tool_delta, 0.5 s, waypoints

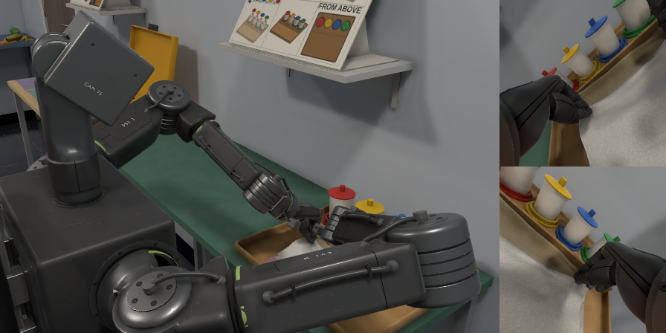R 262 600 804, 15 98 11, 80 -19 57, 0, tips 11 38 105, 17 41 105, 3 43 107, -11 38 102, -23 40 92. L 139 602 936, 15 98 11, -80 18 -57, 0, tips 10 -38 104, 17 -38 104, 2 -43 107, -11 -38 102, -24 -40 92. Base. Camera 645, 0 41 91, 100 0 0

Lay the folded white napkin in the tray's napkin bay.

R499504502504501500501t504525489i499487494m501491495r500500500l500500500 L500498503496500500500t506479490i500510495m503512494r500499500l500500500
